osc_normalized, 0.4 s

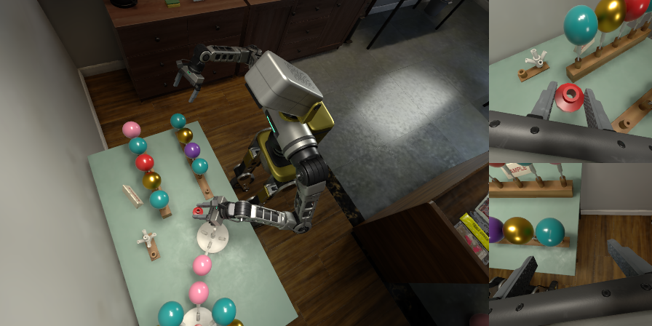R 350 -406 259, 51 20 -84, 38 -93 1, 110. L 444 162 190, 73 -38 -57, -57 -80 -19, 42. Base. Camera 508 417 1207, -29 -36 -89, -92 35 16

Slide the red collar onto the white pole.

[0.000, 0.000, 0.000, 0.000, 0.000, 0.000, -1.00, -0.192, 0.401, 0.225, -0.153, 0.142, 0.145, 0.42, 0.000, 0.000, 0.000]
